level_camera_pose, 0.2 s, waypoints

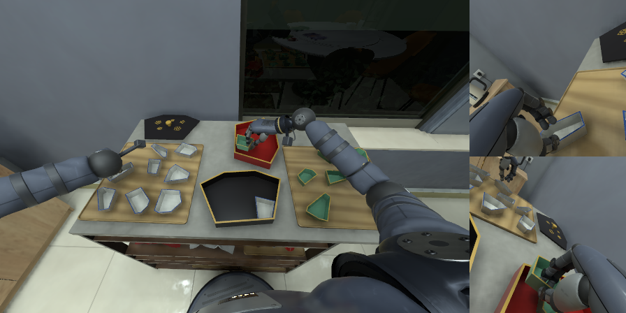R 68 485 495, -28 95 12, -88 -31 37, 0, tips 15 40 124, 23 53 125, 7 52 126, -10 43 56, -22 41 51. L -438 500 380, -20 96 17, 73 26 -63, 14, tips 15 -32 124, 23 -62 126, 6 -61 125, -10 -40 66, -22 -39 59. Base. Head -16 49. Camera 1371, 0 75 66, 100 0 0
R517621374472595512412469537000t500500500i500500500m500500500r500500500l500500500 L391625345480596517573526437014t500500500i500500500m500500500r500500500l500500500 B500500500 E500500

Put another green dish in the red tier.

R517623374468594515412465532000t501514495i499494497m499492496r500499500l501500500 L390627345480596517573526437014
